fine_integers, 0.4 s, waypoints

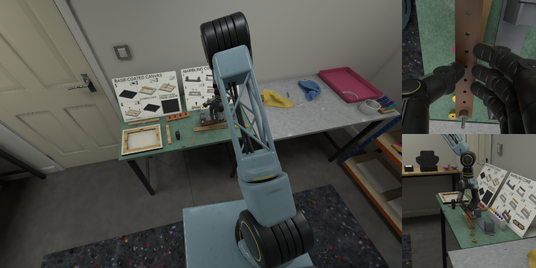R 762 -22 113, -1 0 -100, 99 12 -1, 8, tips 0 -18 176, 30 14 178, 0 14 178, -30 14 179. Camera 13 193 954, 60 -8 -80, -14 -99 0
76233,-2176,11340,-20827,-23453,63,847,0,-1800,17627,3034,1380,17833,0,1377,17830,-3034,1358,17861

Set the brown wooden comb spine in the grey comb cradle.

82151,-4210,11841,-21231,-23107,181,0,0,-166,16946,3034,508,17469,0,506,17460,-3034,497,17457
